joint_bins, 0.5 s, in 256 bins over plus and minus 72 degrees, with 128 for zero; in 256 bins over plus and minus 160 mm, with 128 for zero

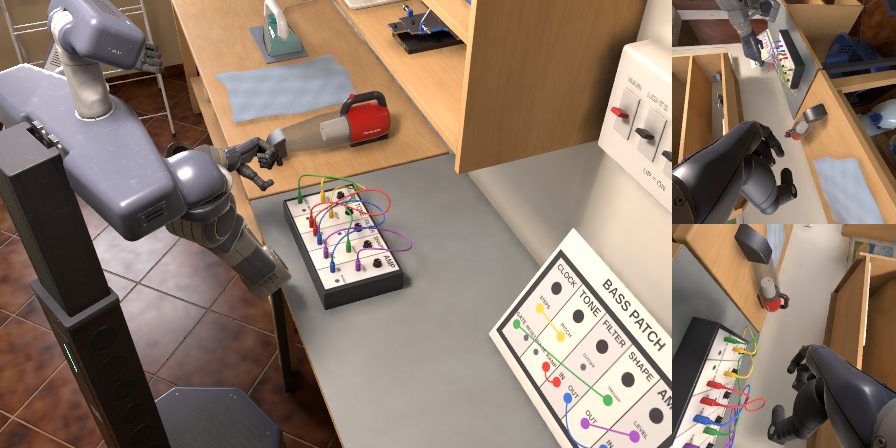R joints -20 28 -59 110 -56 -115 -6, 393 -24 1057, 49 -74 -46, 85 51 10, 32, tips 16 14 108, 16 79 109, 6 43 74, -10 40 66, -21 39 59. L joints -84 -67 124 73 117 -91 -133, 426 518 1110, 82 0 -57, 0 100 -1, 8, tips 18 -30 107, 18 -64 108, 7 -43 74, -10 -40 66, -21 -39 60. Torso joints 627. Base. Camera -356 -1067 2053, 49 56 -67, 73 -68 -3

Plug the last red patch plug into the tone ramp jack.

54 136 203 117 110 129 109 85 128 128 128 128 128 128 128 128 128 128 128 128 128 128 128 128 128 128 128 128 128 128 22 128 128 128 128 128 128 128 128 128 128 128 128 128 128 128 129 128 128 128
